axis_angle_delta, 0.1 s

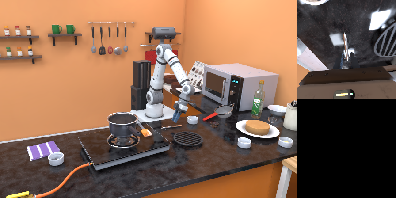R 452 -100 57, -9 -39 -92, 97 -25 1, 23. Base. Camera 1650 -1088 740, -79 51 -33, 54 84 2

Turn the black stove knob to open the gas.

position: -0.6 -1.3 2.0; rotation: 0.74 -0.07 -0.67 9.0
base: 0.0 0.0 0.0
